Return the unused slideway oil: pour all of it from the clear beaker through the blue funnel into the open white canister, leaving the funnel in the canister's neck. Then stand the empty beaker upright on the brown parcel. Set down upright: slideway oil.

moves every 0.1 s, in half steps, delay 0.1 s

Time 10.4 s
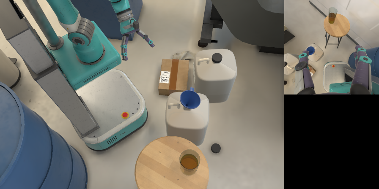C562 R473722412527573438417485446106t500437622i510562623m490562623e394666458

hold
R503500498
R514504492500498500500
R533512482500492500500
R554520466503488501500
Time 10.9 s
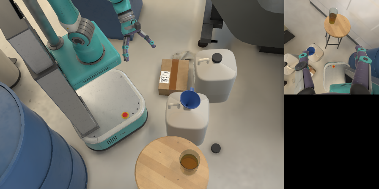C562 R476723410529573438419485444106t500437622i510562623m490562623e397666457

R572530449503486498500
R583542430504482495500
R591554411502480492500
R587562390502480487500
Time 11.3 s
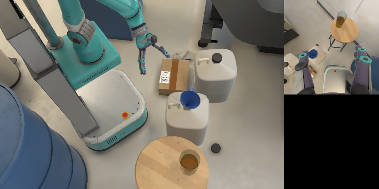C562 R491730398536575444425488435106t500437622i510562623m490562623e410665454

R575570374501480483500
R556576359496484479500
R535578351492488476500
R511574354491490475500
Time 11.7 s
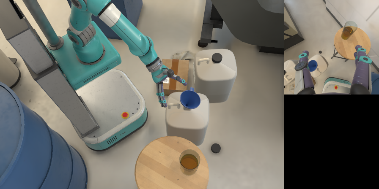C562 R507749367553568449433497426106t500437622i510563623m490563623e434675432

R491566360487492475500
R477558375485496479500
R469550397487500482500
R468538426489500486500
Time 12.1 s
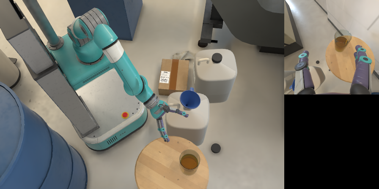C562 R504762341564555446435500424106t500437622i510563623m490563623e438688412

R476524454491502489500
R489510479
hold
R499500498
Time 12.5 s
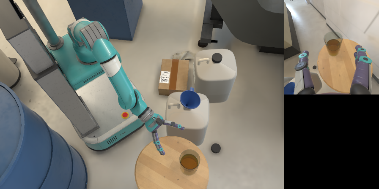C562 R501765335566550444435500424106t500437622i510563623m490563623e437692408

hold
R500500500t500501500i500499500m500499500
R505504497t500503501i500498501m500498501
R510512489t500512504i500491503m500491503
R520526478t500503501i500497501m500497501
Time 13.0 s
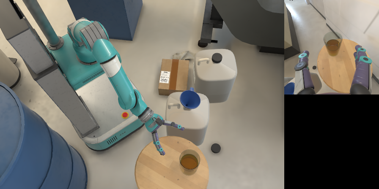C562 R501765335566550444435500424106t500438622i510562623m490562623e437692407

R528540469498498501500t500512504i500490503m500490503
R536550463t500497497i500502498m500502498
R540558459t500505501i500497501m500497501
R540558461t500514502i500490502m500490502
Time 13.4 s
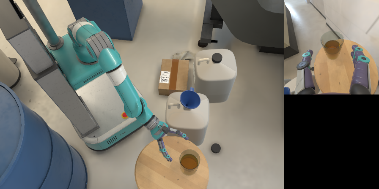C562 R508775327566550444436500423095t500446625i510555625m490555625e443706400

R536552466t500501500i500500499m500500499
R530540472t500492497i500505498m500505498
R526530477i500509497m500509497
R522522482i500506498m500506498
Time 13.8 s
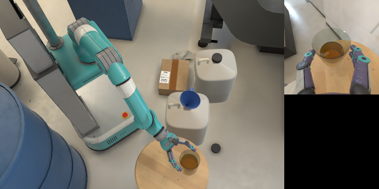C562 R515785321566550444436500423094t500446624i510555625m490555625e447720396

R517520485
R510514489
hold
hold
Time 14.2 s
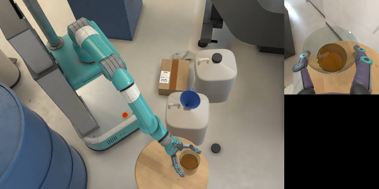C562 R518788318566550444436500424104t500441622i510559623m490559623e448726396

R502500499
hold
R500500500
Rt500501500
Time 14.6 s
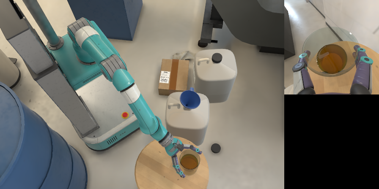C562 R518788318566550444436500424104t500440622i510559623m490559623e448726396

Rt500510500i500491500m500491500
Rt500512500i500489500m500489500
Rt500511500i500489500m500489500
Rt500507499i500490499m500490499
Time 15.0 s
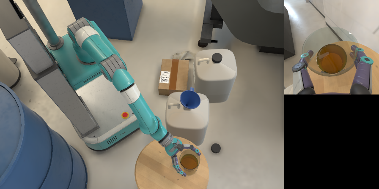C562 R518788318566550444435500424086t500450623i510550624m490550624e448726396

Rt500505500i500489500m500489500
Rt500504500i500489500m500489500
Rt500505500i500489500m500499500
Rt500502500i500495500m500502500
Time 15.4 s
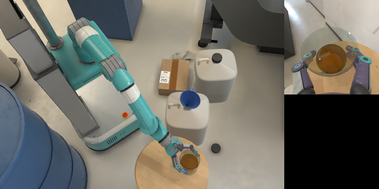C562 R518788318566550444435500424070t500455622i510539623m490541623e448726396

Rt500503501m500495500
Rt500513500i500489499m500485499
Rt500524498i500481498m500478498
Rt500526497i500480497
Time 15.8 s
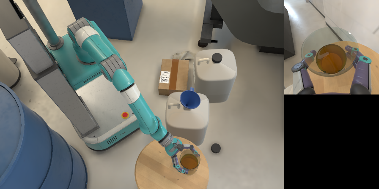C562 R518788318566550444436499424068t500457622i510538623m490541623e448726396

R500492500t500527496i500476496m500476497
R500482500
R500466500
R498454501500502500500
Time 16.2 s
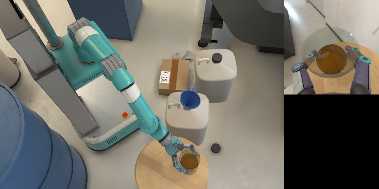C562 R518785318566550444435500424067t500458622i510538623m490541623e448723396

R498452501
R500460500
R500476500
hold
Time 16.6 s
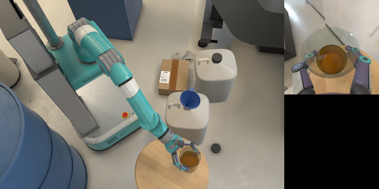C562 R518778318566550443435499424067t500458622i510538623m490541623e447719397

R498496501
hold
hold
R504494510502498499500
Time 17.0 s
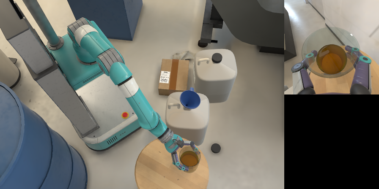C562 R518777318566550443435499424067t500458622i510538623m490541623e447718397

R506490522502494499500
R510486543502488499500
R514482564500484500500
R518482583500480500500
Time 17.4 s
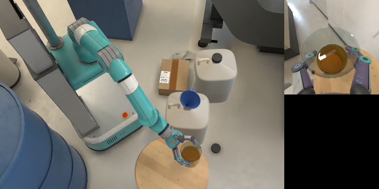C562 R520775326570550449441500419067t500458622i510538623m490541623e447711400

R521488595500476500500
R520498601500474500500
R519506603500474500500
R516516603500474500500
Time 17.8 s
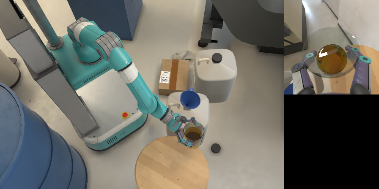C562 R525774347578550461456500410067t500458622i510538623m490541623e448702407

R515528601501472502500
R512538596496474505500
R511544590486476508500
R508546582480478513500
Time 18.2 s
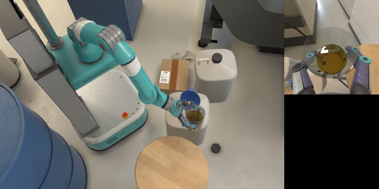C562 R528781368582551474473494404067t500458622i510538623m490541623e452701411

R506550574476480515500
R503554569473482514500
R501558566471482513500
R501564563471480513500
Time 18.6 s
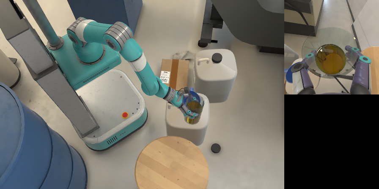C562 R528793383580554474487473405067t500458622i510538623m490541623e458704416

R498570562471482511500
R497576560471482511500
R495580557473482510500
R493582554478484506500
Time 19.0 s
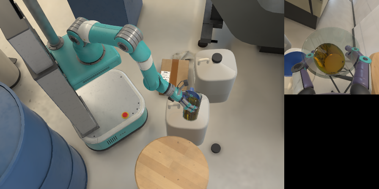C562 R528807394579555473501455411067t500458622i510538623m490541623e465712419

R493578546486486504500
R493562535492488503500
R495542522496492500500
R496524512
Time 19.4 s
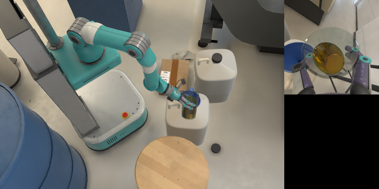C562 R527824403581554476511446416067t500458622i510538623m490541623e472728422

R499508506500498500500
hold
hold
R499498498498500501500
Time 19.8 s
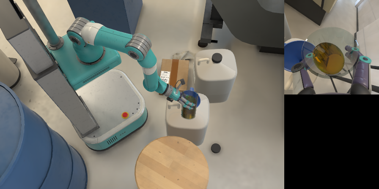C562 R527825404581554477512446416067t500458622i510538623m490541623e472729422

R499504498494500501500
R500510496488502503500
R499516491482502504500
R498520489479500504500
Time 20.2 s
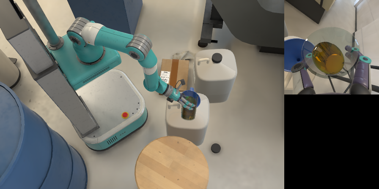C562 R527827403580553473512441420067t500458622i510538623m490541623e472731422

R498520489474500504500
R498520489471500506500
R497512492473500505500
R498506497474500504500
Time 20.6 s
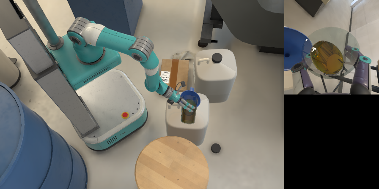C562 R527831400578549462515426434067t500458622i510538623m490540623e474738425

R497502499479500504500
R500498500482500504500
R501496502486500504500
R499496503489500502500
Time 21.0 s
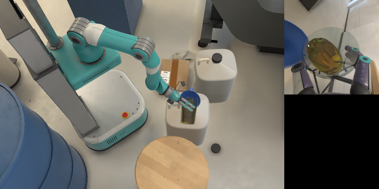C562 R526831400577546456517418445067t500458622i510538623m490540623e475740428

R499496503491500501500
R501498502491500501500
R500498500491502501500
R500496500494500501500
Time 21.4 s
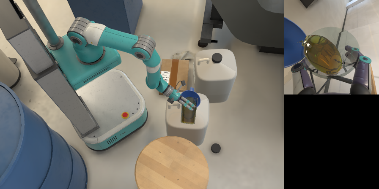C562 R526831400576544452517415450067t500458622i510538623m490540623e476741430

R501496502494500501500
R501496502492500503500
R499498503491500501500
hold
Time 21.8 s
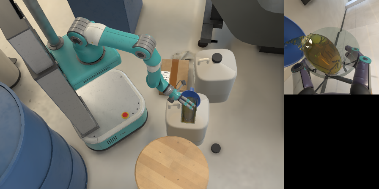C562 R527831400576542451518413454067t500458622i510538623m490540623e476741430

R500498500496500500500
R500498500496500500500
R499498503494500501500t500527496i500476496m500475496
hold
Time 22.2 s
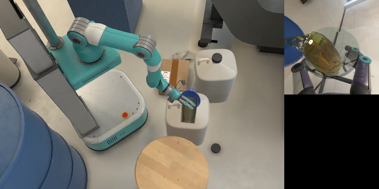C562 R527830400576540449519411457067t500458622i510538623m490540623e477742432

R498498501497500502500
R500498500496500500500
R500498500496500500500
R498498501496500500500
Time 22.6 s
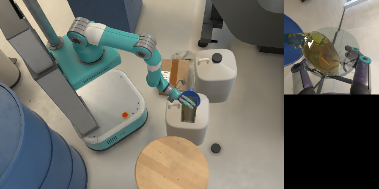C562 R527830401576540448519410460067t500458622i510538623m490540623e477742432

R498498501496500500500
R501498502496500500500
R501498502497500502500
R501498502497500502500
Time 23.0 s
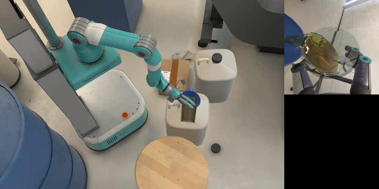C562 R527830401576538447519410462067t500458622i510538623m490540623e477743433

R500498500496500500500
R498498501496500500500
R499496503496500500500
R501496502496500500500
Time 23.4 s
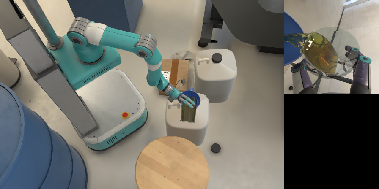C562 R526830401575538446520409464067t500458622i510538623m490540623e477743433

R500498500496500500500
R500498500496500500500
R501498502496500500500
R499498503494500501500
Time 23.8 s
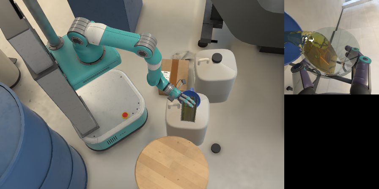C562 R527830401575536445520408468067t500458622i510538623m490540623e477744434

hold
R500498500496500500500
R500498500496500500500
R499500503496500500500
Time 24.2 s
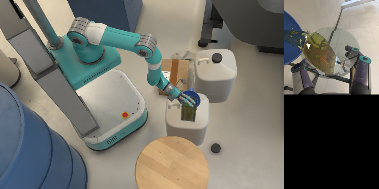C562 R527829401575534444521407471067t500458622i510538623m490540623e478744435

R499500503497500502500
R501498502497500502500
R500498500496500500500
R500498500496500500500
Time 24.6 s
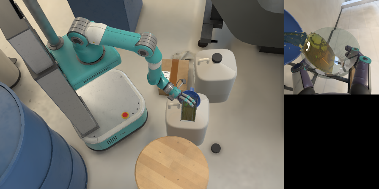C562 R527829402575534443522406473067t500458622i510538623m490540623e478745436

hold
hold
hold
R499500503494502501500
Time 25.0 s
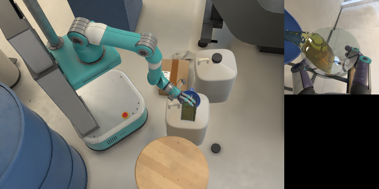C562 R527829402575533442522406474067t500458622i510538623m490540623e478745436

R500500504489502502500
R500498504491500501500
R499498503494500501500
R501498502494500501500
